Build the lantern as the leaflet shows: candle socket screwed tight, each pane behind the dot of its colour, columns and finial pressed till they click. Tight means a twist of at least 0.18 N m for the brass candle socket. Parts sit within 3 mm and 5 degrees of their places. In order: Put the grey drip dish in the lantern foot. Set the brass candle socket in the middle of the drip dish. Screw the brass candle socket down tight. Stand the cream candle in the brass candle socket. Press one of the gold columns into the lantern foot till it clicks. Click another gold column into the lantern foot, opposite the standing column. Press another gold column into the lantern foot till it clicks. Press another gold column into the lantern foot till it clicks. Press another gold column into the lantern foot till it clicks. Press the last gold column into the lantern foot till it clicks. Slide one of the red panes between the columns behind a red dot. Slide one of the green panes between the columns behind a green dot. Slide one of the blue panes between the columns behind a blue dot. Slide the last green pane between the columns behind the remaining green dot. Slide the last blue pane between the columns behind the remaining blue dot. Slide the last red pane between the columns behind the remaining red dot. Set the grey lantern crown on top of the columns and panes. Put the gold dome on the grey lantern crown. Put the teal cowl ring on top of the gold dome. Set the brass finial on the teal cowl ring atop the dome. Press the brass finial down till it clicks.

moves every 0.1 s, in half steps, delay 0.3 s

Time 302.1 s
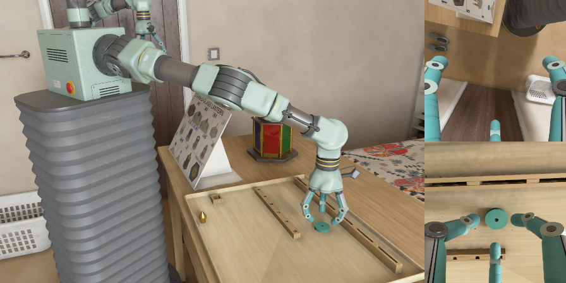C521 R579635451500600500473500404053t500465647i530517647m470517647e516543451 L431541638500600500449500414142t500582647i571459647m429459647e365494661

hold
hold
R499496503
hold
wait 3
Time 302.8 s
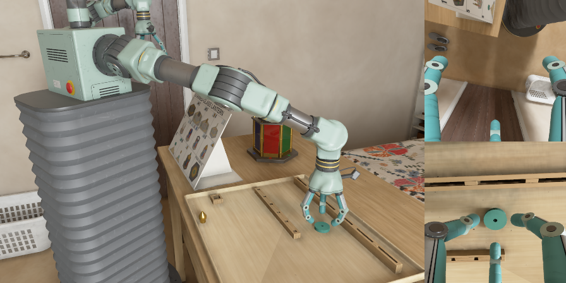C521 R579635451500600500473500404053t500465647i530517647m470517647e516543451 L431541638500600500449500414142t500582647i571459647m429459647e365494661

R496508499
R495520497
R494530500
R496532499
R496526501502502499500
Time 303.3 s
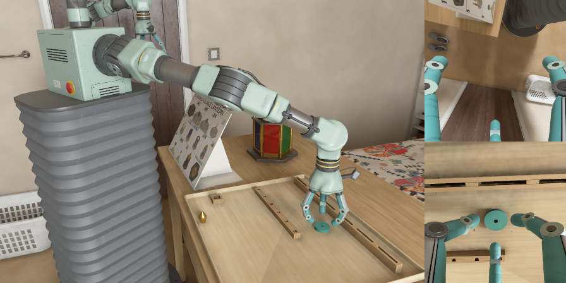C521 R579636451500600500473500404053t500465647i530517647m470517647e516544452 L431541638500600500449500414142t500582647i571459647m429459647e365494661

R496518499
R496508501
hold
hold
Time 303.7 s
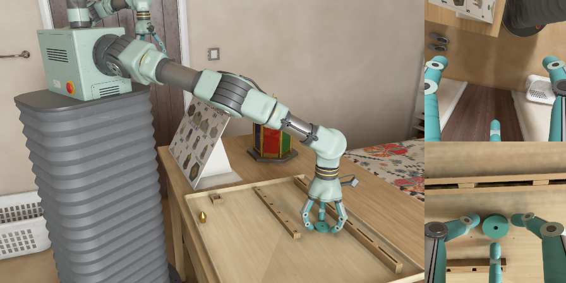C521 R579642451500600501473501404053t500465647i530517647m470517647e517548454 L431541638500600500449500414142t500582647i571459647m429459647e365494661

Rt500504500i496498500m503498500
Rt500511500i490494500m510495500
Rt500503499i495498499m505498499
Rt500507498i491495497m510495497
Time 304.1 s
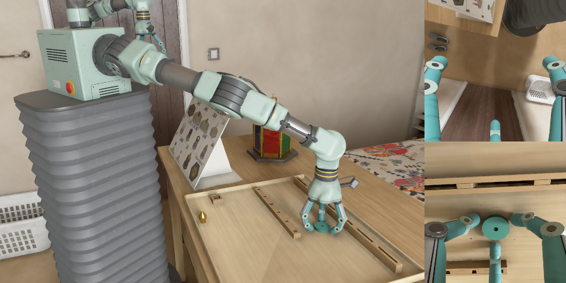C521 R579642451500600501472501404053t500466647i530517646m470517646e517549455 L430541638500600500449500414142t500582647i571459647m429459647e365494661

Rt500508497i490494496m511494496
Rm509494497
hold
R496498499
